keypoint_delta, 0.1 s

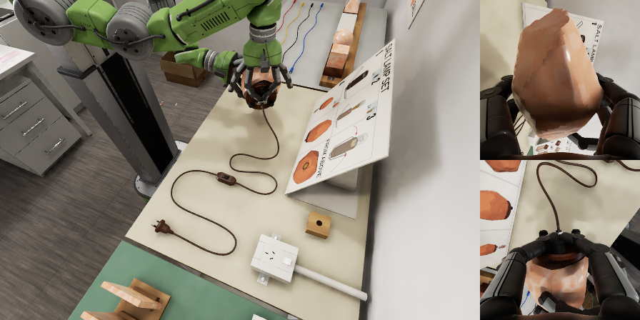R 44 413 526, 1 100 -3, -100 1 -4, 0, tips 19 -8 147, 18 8 147, -18 84 142, -18 -85 142. L 49 425 594, 91 20 -35, 21 -98 -1, 90, tips 19 52 147, 18 -53 146, -18 -60 146, -18 55 149. Base. Camera 590, -3 82 58, 100 4 0

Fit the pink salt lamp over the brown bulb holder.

R499499501524500500477501498t500486500i500511501m500500501r500500500 L499496500496516501503486500t499474499i500545495m500551495r500458495 B500500500
